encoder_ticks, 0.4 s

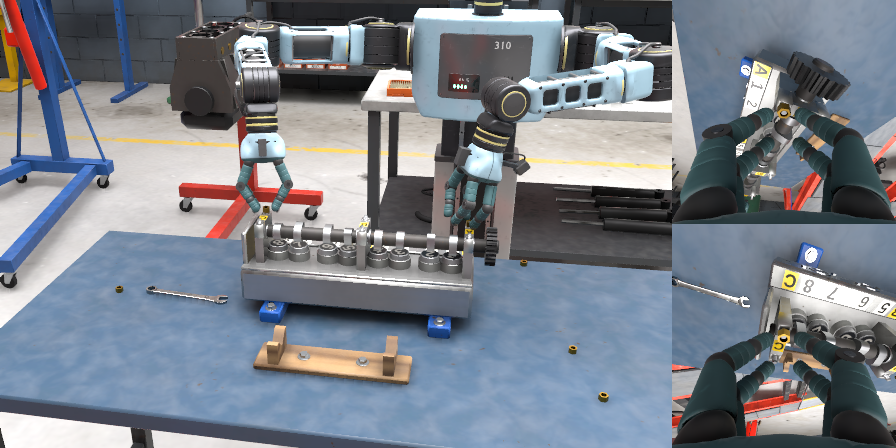R joints 102 75 -104 97 91 -70 -84, 525 -389 993, 28 8 -96, -28 96 0, 20, tips 18 -18 131, 19 18 131, -19 18 131, -19 -19 131. L joints 94 20 -96 87 -86 69 89, 513 -24 990, 12 -27 -96, 92 39 0, 21, tips 19 18 131, 19 -18 131, -19 -19 131, -19 18 131. Torso joints 720. Base. Camera 1728 -16 1516, -89 -18 -41, -19 98 -1
3204,2897,863,3152,3083,1252,1096,20,18,-18,131,19,18,131,-19,18,131,-19,-19,131,3114,2275,959,3033,1066,2829,3064,21,19,18,131,19,-18,131,-19,-19,131,-19,18,131,720,0,0,2048

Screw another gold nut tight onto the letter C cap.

3143,2844,924,3005,3267,1158,340,20,18,-18,131,19,18,131,-19,18,131,-19,-19,131,3166,2223,898,3066,936,2880,3815,21,19,18,131,19,-19,131,-19,-18,131,-19,18,131,721,0,0,2048
